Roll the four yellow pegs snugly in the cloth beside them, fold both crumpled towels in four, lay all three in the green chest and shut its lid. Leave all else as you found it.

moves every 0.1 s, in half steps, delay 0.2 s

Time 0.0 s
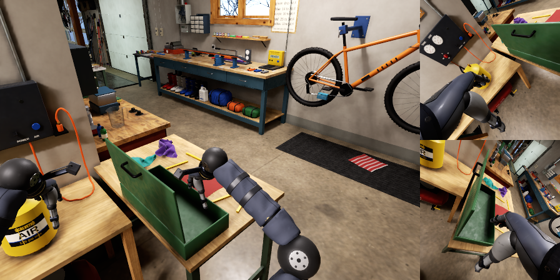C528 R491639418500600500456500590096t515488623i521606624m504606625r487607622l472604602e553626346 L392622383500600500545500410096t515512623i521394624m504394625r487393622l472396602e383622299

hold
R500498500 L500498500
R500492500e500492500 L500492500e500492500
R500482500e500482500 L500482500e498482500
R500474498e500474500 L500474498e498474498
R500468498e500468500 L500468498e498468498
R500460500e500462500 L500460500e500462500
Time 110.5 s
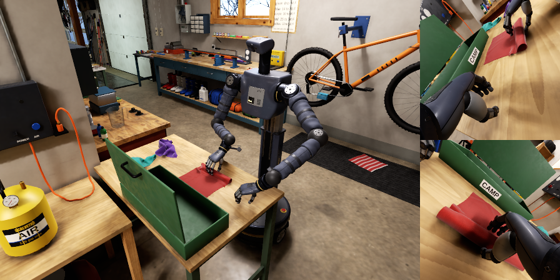C528 R506723571482597483431475432043t516520624i521577626m504579625r487577622l472579610e512688676 L544720503487599505595514471037t515479624i521427625m504427625r487426621l472424609e634643526

Rt500499501m500500501r500496500l500496500
Rt500503500i500497500m500499500r500496500l500496500
Rt500499500i500499500m500498500r500498500l500498500
Rt500503500i500497500r500497500l500497500
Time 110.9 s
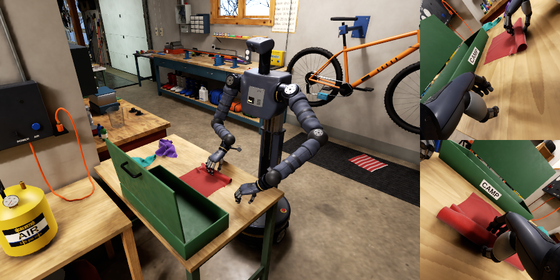C528 R506723571482597483431475432037t515523624i521572625m504576625r487572622l472574610e512688676 L544720503487599505595514471037t515479624i521427625m504427625r487426621l472424609e634643526

Rt500507499i500495499m500497500r500497500l500497500
hold
Rt500507499i500496499m500497500r500497500l500497500
Ri500497500
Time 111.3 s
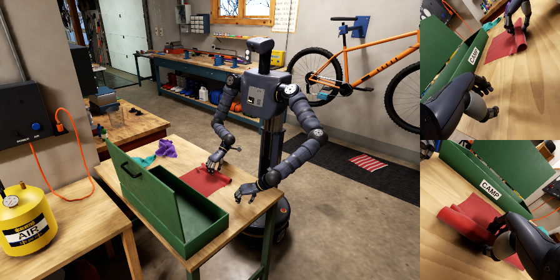C528 R506723571482597483431475432029t515527624i521569625m504573625r487569622l472571610e512688676 L544720503487599505595514471037t515479624i521427625m504427625r487426621l472424609e634643526

Rm500498500r500497500l500498500
Rt500505499i500496500m500498500l500498500
Rt500504499r500497500
Rt500503500l500498500
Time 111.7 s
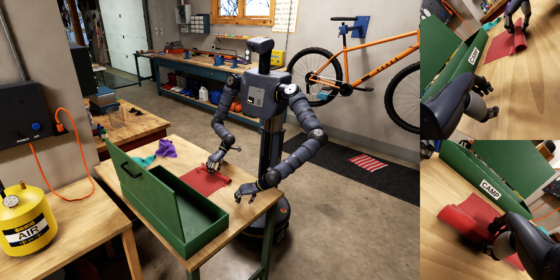C528 R506723571482597483431475432028t515527624i521569625m504571625r487567622l472568610e512688676 L544720503487599505595514471037t515479624i521427625m504427625r487426621l472424609e634643526

Rt500502500i500497500r501497499
Rt500502500
Rr500497499l501499500
Rr500497500
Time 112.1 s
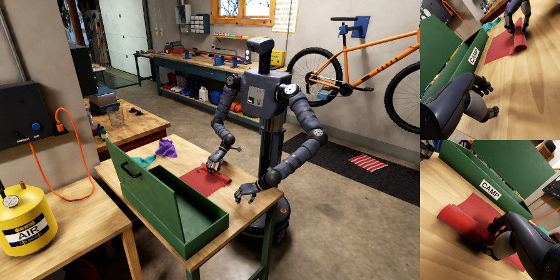C528 R506723571482597483431475432028t515526624i521568626m504570625r488566622l472567610e512688676 L544720503487599505595514471037t515479624i521427625m504427625r487426621l472424609e634643526

Rl500499500
Rt500502499
Rt500502499i500498499
Rt500501500r500499499
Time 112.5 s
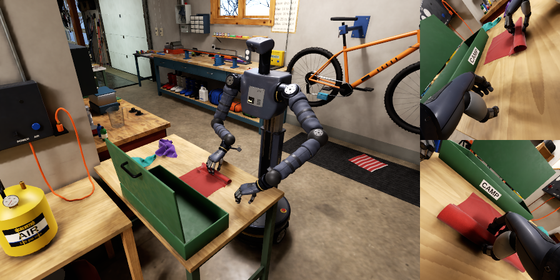C528 R506723571482597483431475432029t516525624i521568626m504570625r487565622l472566610e512688676 L544720503487599505595514471037t515479624i521427625m504427625r487426621l472424609e634643526

R498502502i500500499m500498500r500503499l500504500
Rt500503500i500497500m500499500r500499500l501500500
Rt500508499i500495500m500499500
Rt500509498i499494499m500499500r500497500l500497500
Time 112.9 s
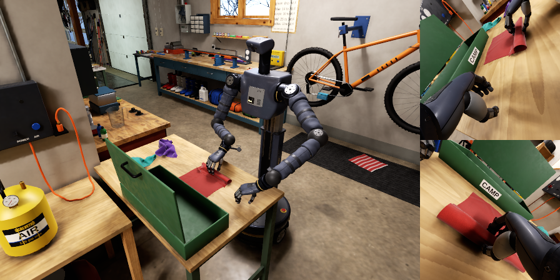C528 R506723571482597483431475432028t516525624i521568625m504569625r487566621l472568610e512688676 L544720503487599505595514471037t515479624i521427625m504427625r487426621l472424609e634643526

Ri499493499r500497500l500498500
Rt500506499i500494499l500498500
Rt500505499i500495499
Rt500504499r500496499
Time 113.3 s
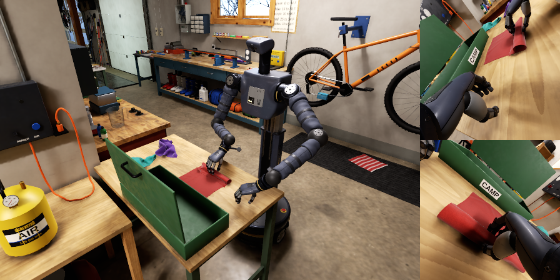C528 R506723571482597483431475432027t515526624i521568626m504568625r487565623l473564610e512688676 L544720503487599505595514471037t515479624i521427625m504427625r487426621l472424609e634643526

Rt500503499
Ri500496499
hold
hold
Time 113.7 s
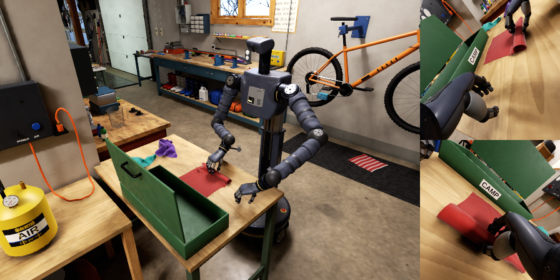C528 R506723571482597483431475432028t516525624i521567626m504568625r487563622l473564610e512688676 L544720503487599505595514471037t515479624i521427625m504427625r487426621l472424609e634643526

R500500500502496498500t500505499
R500500500502492498500t500509499i500495499m500499500
R500500500500490500500i500494499
R502500500500490500500
Rt500509498
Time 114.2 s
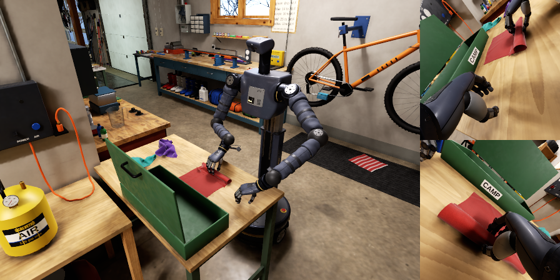C528 R506723571484597483434476428027t516525625i521567626m504567625r487563622l473564610e510687677 L544720503487599505595514471037t515479624i521427625m504427625r487426621l472424609e634643526

R500500500500498500500t500510498m500499500l500499500
hold
Ri500493498
Rr501497499
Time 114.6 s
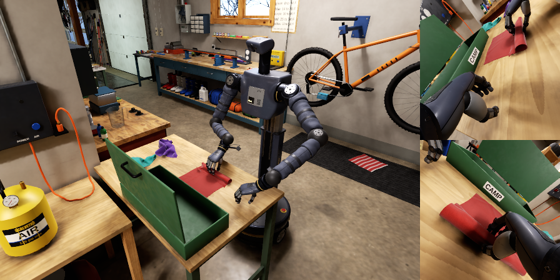C528 R506723571484597482436476427026t516525625i521567626m504566625r487563622l473563610e510687677 L544720503487599505595514471037t515479624i521427625m504427625r487426621l472424609e634643526

hold
hold
R498500500504500496500
R498498500509500489500
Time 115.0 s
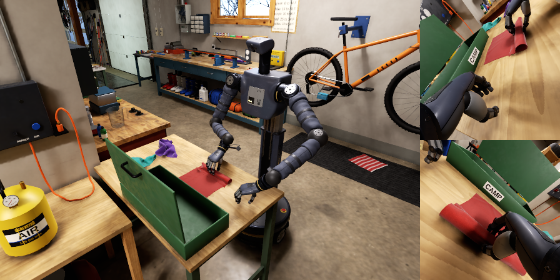C528 R506723571484597482436476427026t516525625i521567626m504566625r488563622l473563610e510687677 L544720503487599505595514471037t515479624i521427625m504427625r487426621l472424609e634643526

R498498498513500487500
R498496498514500484500
R498496498514500484500
R498498498516500484500
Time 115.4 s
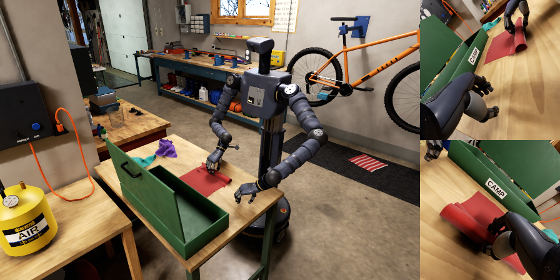C528 R506722571494599490434489425026t516525625i521567626m504566625r488563622l473563610e508686674 L544720503487599505595514471037t515479624i521427625m504427625r487426621l472424609e634643526

R496498498516500482500
R496498498516500480500
R498498498518500480500
R498498498520500480500e486484467
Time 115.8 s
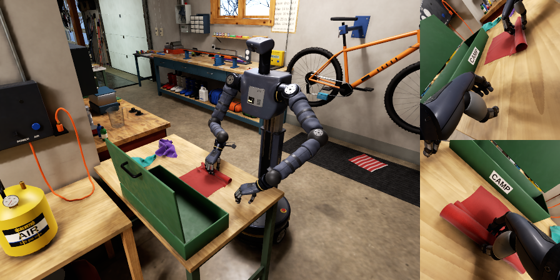C528 R506722572509600504434509425026t516525625i521567626m504566625r488563622l473563610e506684669 L544720503487599505595514471037t515479624i521427625m504427625r487426621l472424609e634643526

R496500496520500480500
R496500496520500480500
R498500498520500480500
R498500498520500478500
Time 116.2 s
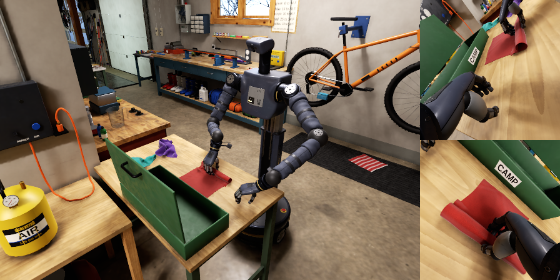C528 R506722571524595519437530428026t516525625i521567626m504566625r488563622l473563610e504681661 L544720503487599504595514471037t515479624i521427625m504427625r487426621l472424609e634643526

R498502498520500478500
R496502496520500478500
R496500496520500480500
R498500498520500480500
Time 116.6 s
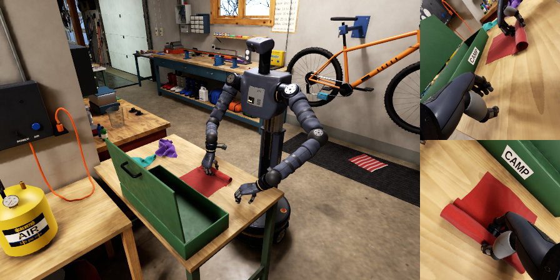C528 R506721571537588531443548433026t516525625i521567626m504566625r488563622l473563610e504677653 L544720503487599504595514471037t515479624i521427625m504427625r487426621l472424609e634643526

R498500498520500480500
R498500498518500480500e488472465
R498500498518500480500e482466468
R498502498518500482500
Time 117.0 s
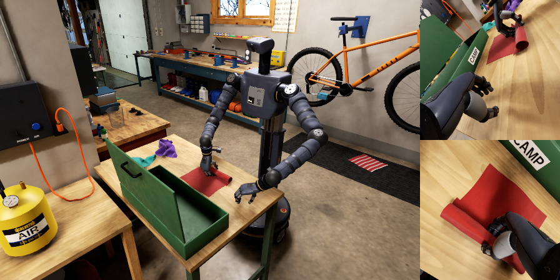C528 R506721571550575543452565441026t516525625i521567626m504566625r488563622l473563610e503672645 L544720503487599505595514471037t515479624i521427625m504427625r487426621l472424609e634643526

R498502500516500482500
R500504500516500482500t500510498e498470466
R500506500516500482500
R498506500514500484500t499509498e496462464
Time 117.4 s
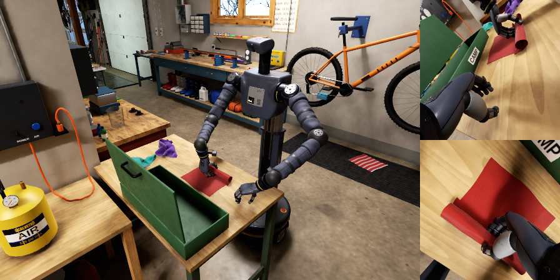C528 R506720571559562552462578450026t516525625i521566626m504565625r488562622l473563610e501665637 L544720503487599504595514471037t515479624i521427625m504427625r487426621l472424609e634643526

R500508502514500484500 L500500500
R500506504513500487500i500495499l500499500
hold
R502508504504500498500t500509498
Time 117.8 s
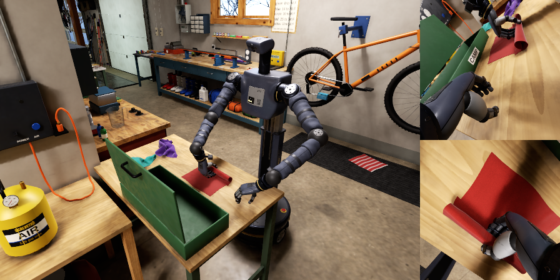C528 R506720571565550557471586458025t516524625i521565625m504564624r488561622l473562610e502657629 L544720503487599504595514471037t515479624i521427625m504427625r487426621l472424609e634643526

hold
Rt500508499
hold
hold
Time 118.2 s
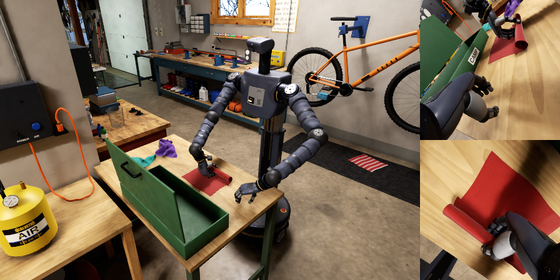C528 R506720571565550558471586459025t516524625i521565625m504563624r488561622l473562610e502656628 L544720503487599504595514471037t515479624i521427625m504427625r487426621l472424609e634643526

Rr500498500
Rt499508499
Rt499507499i500497500
hold
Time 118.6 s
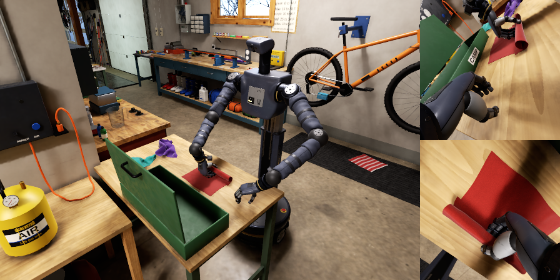C528 R506720571565550558471586459026t516523625i521565625m504563624r488561622l473562610e502656628 L544720503487599504595514471037t515479624i521427625m504427625r487426621l472424609e634643526

Rl500499500
Rr500498500
Ri500496499
hold
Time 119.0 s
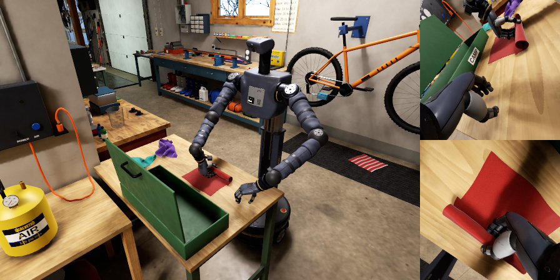C528 R506720571565550558471586459026t516523626i521565626m504563624r488561622l472561610e502656628 L544720503487599504595514471037t515479624i521427625m504427625r487426621l472424609e634643526

hold
hold
L501496506500496500500
L500490516500492500500t500502500i500498500m500498500r500499500l500499500
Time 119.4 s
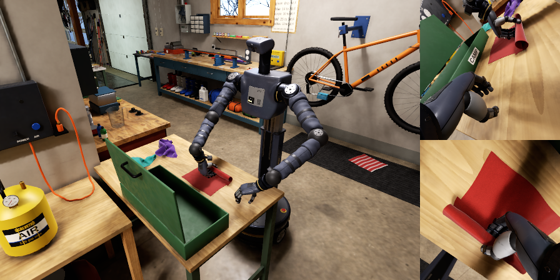C528 R506720571565550558471586459026t516523626i522565626m504563624r487560622l472561610e502656628 L544720503487599504595514471037t515479624i521427625m504427625r487426621l472424609e634643526

L500482532500484500500
L497474547500476500500t501503500i500498500m500497500r500497500l500497500
L498472551500474500500r500498500
L496474551500474500500m500499500
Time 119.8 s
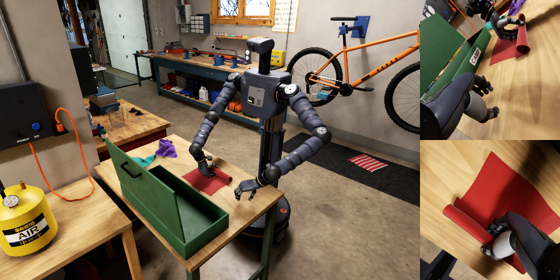C528 R506720571565550558471586459026t516523626i522565626m504563624r487560622l472561610e502656628 L544717509486599503597514482041t515481624i521425625m504425625r487425622l472423609e640639526

L493480549500474500500t500502500i500498500m500499500r500498500l501498500
L491484547500476500500m500499500
L489486543502478500500l500499500e513508507
L487488546502476500500t500502500i500498500m500498500r500498500l500499500e514534515
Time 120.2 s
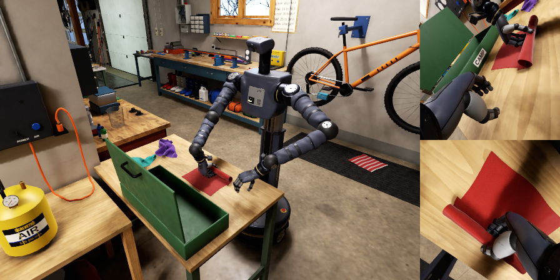C528 R506720571565549558471586459026t516523626i522565626m504563624r487560622l472561610e502656628 L543711521486599499599514502045t515483624i521423625m504423625r487422621l473420609e644632525

L483492550500472500500t500501500r500499500
L478496555496470504500t500502500i500498500m500498500r500498500l500498500
L474498557495470509500
L473500561495472511500t500502500i500498500m500498500r500498500l500498500
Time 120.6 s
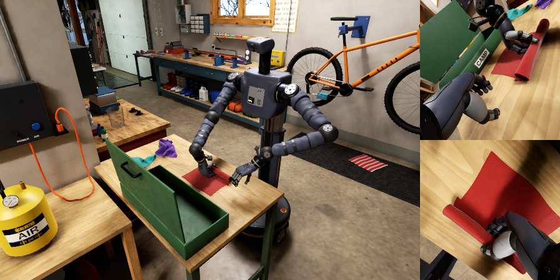C528 R506720571565550558471586459026t516523626i522565626m504563624r487560622l472561610e502656628 L539710532485599496596516522049t515485624i521421625m504421625r487421621l472419609e646641528

L471502564495474513500
L467504564495474513500t500502500i500498500m500498500r500498500l500498500
L465504562493474513500
L464504558493474513500t500502500i500498500m500498500r500498500l500498500e456574543
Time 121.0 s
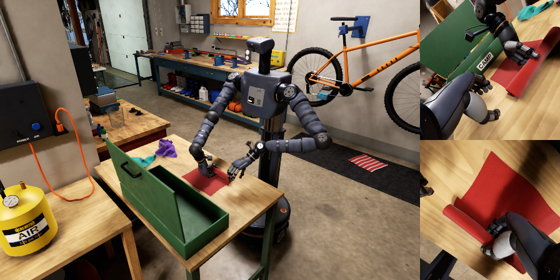C528 R506720571565550558471586459026t516523626i522565626m504563624r487560622l472561610e502656628 L533710544478597490589524538052t515487624i521420625m504419625r487419621l472417609e642656535

L464504554493474513500e453570547
L463508548495476511500e451564550
L460518543497484506500e451552546
L462530536498492502500
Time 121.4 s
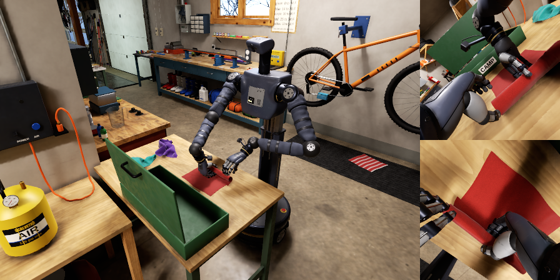C528 R506720571565550558471586459026t516523626i522565626m504563624r487560622l472561610e502657628 L525711556472594481578534553056t515488624i521418625m504418625r487417621l472415609e633671545

L465540530500494500500
L470538523500494498500
L477528515
L487516507
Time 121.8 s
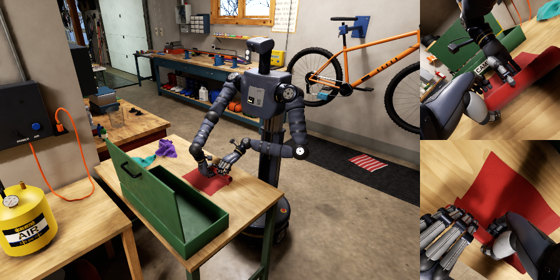C528 R506720571565550558471586459026t516523626i522565626m504563624r487560622l472561610e502657628 L517719563473594479574534557056t515488624i521418625m504418625r487417621l472415609e624679554

L496508502
L500502500
hold
hold
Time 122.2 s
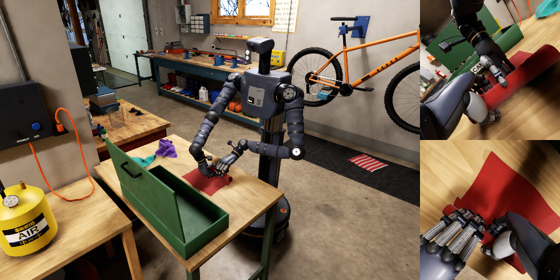C528 R506720571565550558471586459026t516523626i522565626m504563624r487560622l472561610e502657628 L516720563473594479575534557056t515488624i521418625m504418625r487417621l472415609e622680555

L500500500500500502500t500497500i500501500r500503500l500503500
L500498500502498502500t500493500i500503500m500502500r500506500l500507500
Lt500495500i500505500m500505500r500505500l500504500
L498500498500500500500i500505500r500503500l500503500
Li500501500m500501500
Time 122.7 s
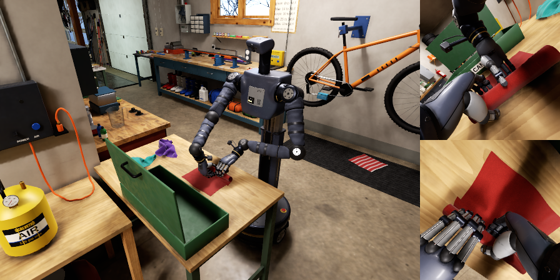C528 R506720571565550558471586459026t516523626i522565626m504563624r487560622l472561610e502657628 L516720564473594479574534558048t515483624i521421625m504420625r487422621l472420609e622680555

Lt500494500i500502500m500501500
Lt500499500i500501500
Lt500496500i500503500m500503500r500503500l500503500
Lt500501500i500499500m500501500
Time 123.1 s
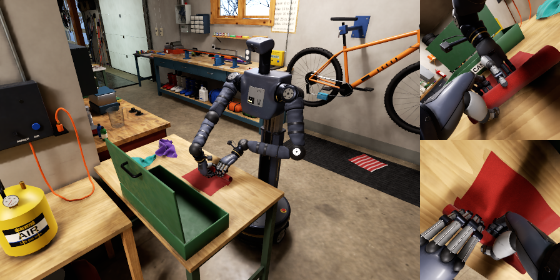C528 R506720571565550558471586459026t516523626i522565626m504563624r487560622l472561610e502657628 L516720563472594479574535558042t515480624i521424625m504422625r487423621l472421610e622680555

Lt500496500i500502500m500501500
Lt500501500m500503500
Lt500497500m500501500
Lt500501500m500502500
Lt500499500i500503500m500503500r500502500l500502500
Lt500497500i500501500m500501500r500505500l500505500
Lt500499500i500502500m500502500r500502500l500502500
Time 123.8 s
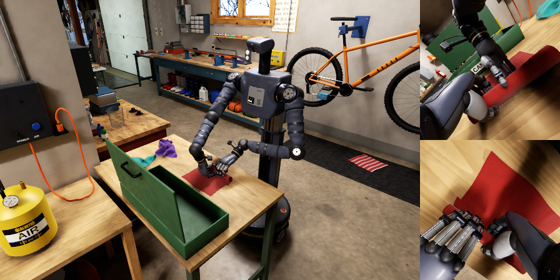C528 R506720571565550558471586459026t516523626i522565626m504563624r487560622l472561610e502657628 L516720563472594479574535558036t515478624i521427625m504427625r487427621l472425610e622680555

Lt500497500r500504500l500504500
Lt500499500i500502500m500503500r500501500l500501500
Lt500497500i500501500m500501500r500503500l500503500
Lt500493499i500503500m500502500r500503500l500503500
Lt500499500i500499500
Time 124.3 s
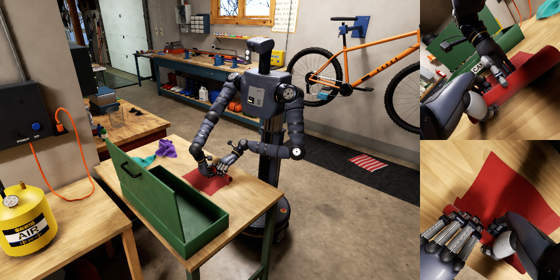C528 R506720571565550558471586459026t516523626i522565626m504563624r487560622l472561610e502657628 L516720563472594479574535558032t515476624i521429625m504429625r487431621l472429610e622680555

Lt500495499i500502500m500502500r500503500l500502500
Lt500495499i500502500m500502500l500502500
hold
Lt501494499i500503500m500502500r500502500l501502500
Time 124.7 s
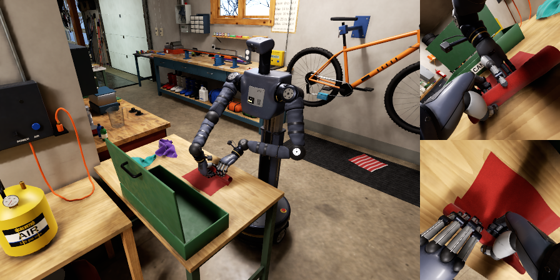C528 R506720571565549557471586459026t516523626i522565626m504563624r487560622l472561610e502657628 L516720563473594479574535558027t515473624i521431625m504432625r487434622l472433610e622680555

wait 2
Lt500493498i500503499m500502499r500502500l500501500
hold
Li500503499
Lt500493499
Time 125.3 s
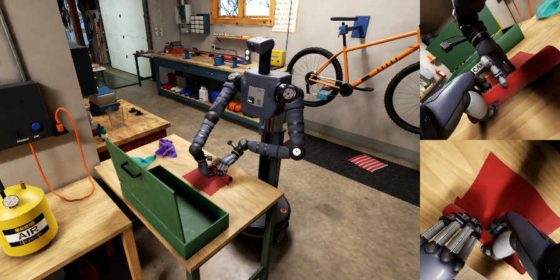C528 R506720571565549557471586459026t516523626i522565626m504563624r487560622l472561610e502656628 L516720563472594479574535558026t515473624i521432625m504433625r487435622l473435610e622680555

hold
hold
hold
R501506506500500500500t499507499i499497500r500499499e493502507
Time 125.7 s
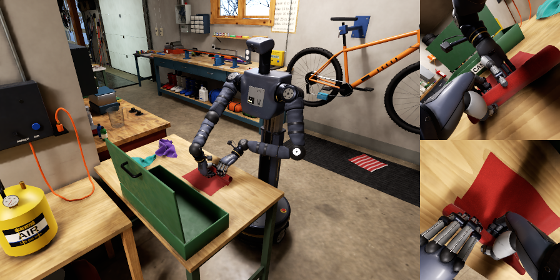C528 R506720571565549557471586459026t516523626i522565626m504563624r487560622l472561610e502656628 L516720563472594479574535558026t515473624i521432625m504433625r487435622l473435610e622680555

R501504506t499505499i499500500m500504501r500503499l500504500e489502513
R500500504496500504500t499502499i500503499m500505501r500507499l500508500e484510520
R502498504493500507500r500507500e481516528
R502496504493500509500t499497499i500506499m500508500r500509500l500509500 L500500500
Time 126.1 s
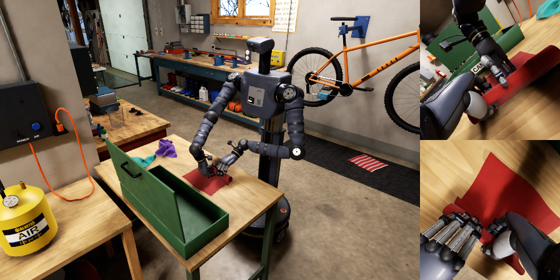C528 R506719571564552556469585457027t515525625i521568626m504565625r487565621l472566610e500657631 L516720563472594479574535558026t515473624i521432625m504433625r487435622l473435610e622680555

R500494502493500509500t500498499i500503500m500507501r500505500l500505500 Lr500502499
R496494498493500507500t500496500i500505500m499509501r500505500l500506500
R491496495494500505500t500497500i500503500m499508500r500504500l500504500
R489498489496500502500m499507500r500503500
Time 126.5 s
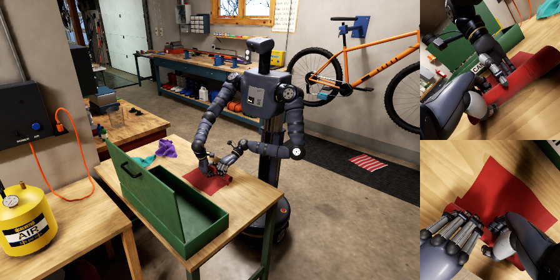C528 R505719571561558554464581453035t515523624i521573625m504572625r487572622l472573610e497660636 L516720563473594479574535558026t515473624i521432625m504433625r487436622l473435610e622680555

R485498488496500504500t500498500i500501500m500506500r500502500l500502500
R485498488496500504500t500498500 Li500503500l500501500
R485498490494500505500t500498500m500505501r500501500l500502500 Lt500496499m500502500r500501500
R487496491494500505500m500503501r500501500
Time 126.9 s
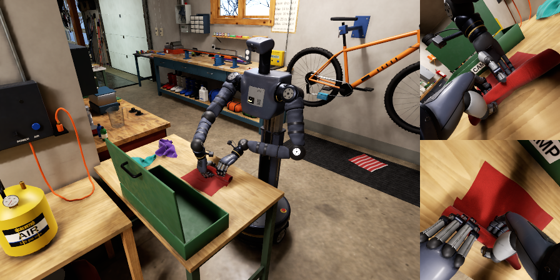C528 R502718569559562552462578450042t515519624i521576625m504578625r487575622l472577610e497658634 L516720563472594479574535558019t515468623i521434625m504433625r487437621l472435610e622680555

R487496491496500504500t500498500r500501500 Li500502500r500501500l500501500
R489496491496500504500m500499500r500501500 Lm500502500r500501500
R491496493496500504500m500497499 Lt500499500r500501500l500501500
R492498497m500496499 Lt500500501i500501500r500501500
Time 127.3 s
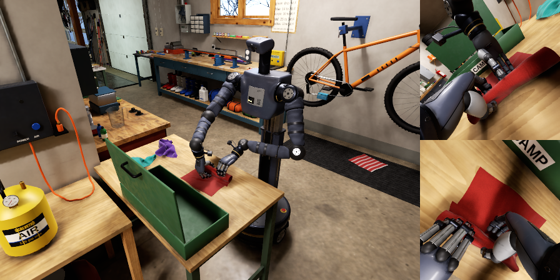C528 R500717567557565550459575448045t515518624i521576625m504580626r487576622l472578610e496657634 L516720563472594479574535558017t516467623i521435625m504435625r487438621l472436610e622680555

R494498499498500502500 Lt500501501r500501500l500501500
R498500498m500499500 Lr500502500
Ll500502500
Lm500501500
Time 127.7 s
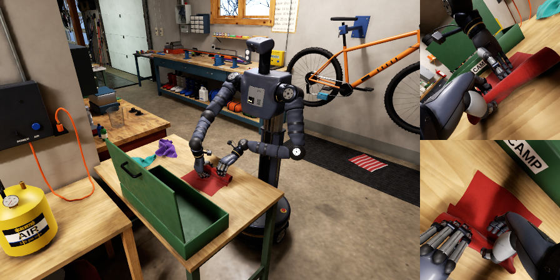C528 R498717566556567549458574447044t515517624i521576625m504576625r487576622l472578610e496657634 L516720563472594479574535558018t516468624i521435625m504436625r487440621l472437610e622680555

Lt499500500
hold
hold
R496492500498500502500r500501500l500501500 Lr500501500
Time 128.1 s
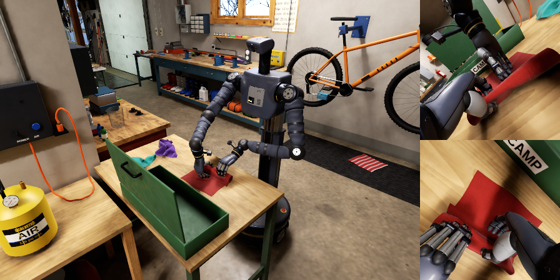C528 R498717566556567549458574447044t515517624i521576625m504576625r487576622l472578610e496657634 L516720563472594479574535558018t515468624i521435625m504436625r487440621l472439610e622680555

R490484501497498508500t500499500i500502500m500501500r500502500l500502500
R480472504494496515500
R473464509490496521500t500498500i500502500m500502500r500502500l500502499
R470464517487496526500
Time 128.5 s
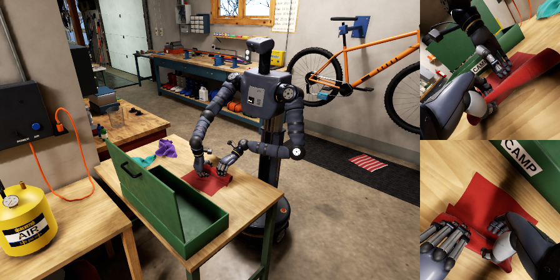C528 R495713566549573547453568444045t514517624i521577625m504577625r487578622l472579610e494657637 L516720563472594479574535558018t515469624i521435625m504436625r487441621l472439610e622680555

R471472527485496526500t501498500i500502500m500502500r500502500l500502500
R470480538481496524500
R469486544478496523500t500498500m500502500l500502500e461512583
R467490552476498521500r500501500
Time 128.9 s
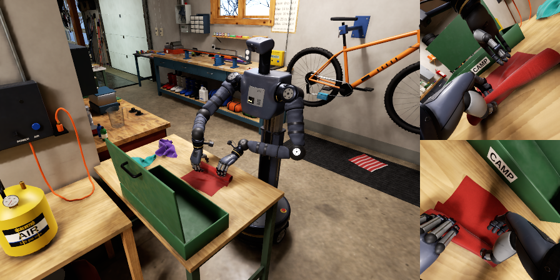C528 R488708572533587538443550434049t515515624i521579625m504579625r487580622l472582609e486659649 L516720563472594479574535558018t515469624i521435625m504436625r487441621l472439610e622680555

R468492556476498519500t500498500i500501500r500501500
R470494558476498519500r500501500
R472494555476498521500i500502500m500501500r500502500l501501500
R474496553476498521500t500499500
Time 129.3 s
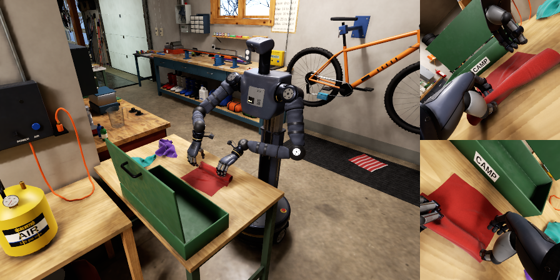C528 R481707582520595523439531427052t515513624i521580625m504580625r487581622l472583609e480662670 L516720563472594479574535558018t515469624i521435625m504436625r487441621l472439610e622680555

R478498553476498521500t500499500m500501500l500501500
R481502550474496521500
R485506550474496519500t500499500m500501500l500501500
R490508551474498519500
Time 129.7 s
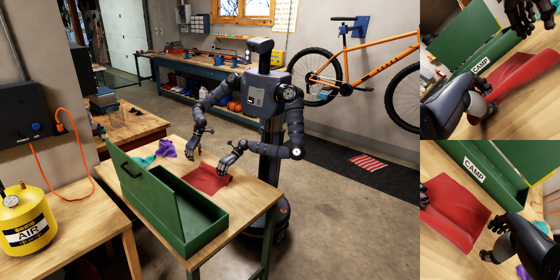C528 R475706593504600505437506422054t515512624i521581625m504581625r487582622l472584609e479662690 L516720563472594479574535558018t515469624i521435625m504436625r487441621l472439610e622680555

R494512551476498519500i500501500
R497514547478498519500
R500514540480498516500
R501510528483498512500
